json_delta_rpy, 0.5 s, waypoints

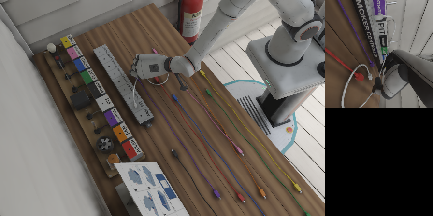R 677 -201 39, 8 -75 -66, 99 2 10, 8, tips 25 45 155, 25 88 157, 9 62 105, -14 57 93, -30 55 85. Base. Camera 843 574 1119, -15 -44 -89, -94 34 0

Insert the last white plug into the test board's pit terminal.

{"arm": {"position": {"x": -5.4, "y": -8.7, "z": -36.2}, "rotation": {"roll": -0.3, "pitch": -0.3, "yaw": -0.9}, "thumb": {"thumb_x": 0.2, "thumb_y": 0.3, "thumb_z": 0.3}, "index": {"index_x": 0.0, "index_y": -0.5, "index_z": -0.1}, "middle": {"middle_x": 0.3, "middle_y": 0.0, "middle_z": 0.2}, "ring": {"ring_x": -0.1, "ring_y": 0.1, "ring_z": -0.6}, "little": {"little_x": 0.5, "little_y": 0.1, "little_z": 0.0}}}
